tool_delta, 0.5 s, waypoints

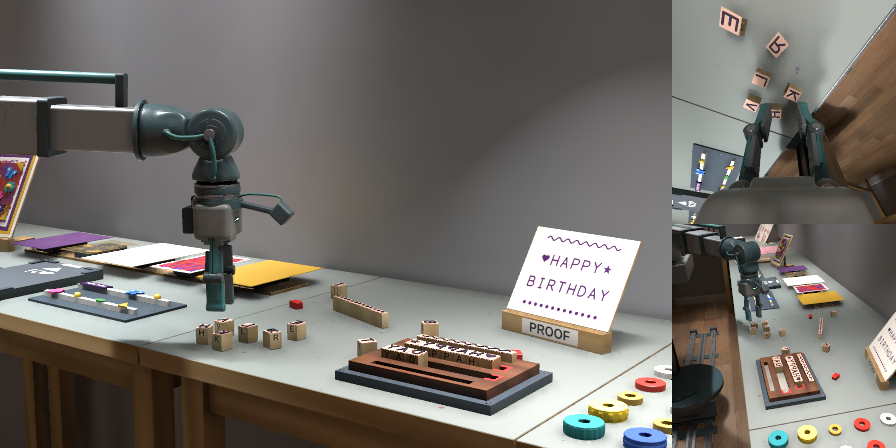R -162 310 1350, 1 100 0, -16 0 -99, 33. Base. Camera 381, 0 15 99, 100 0 0

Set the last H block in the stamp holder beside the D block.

R463485512500499492500
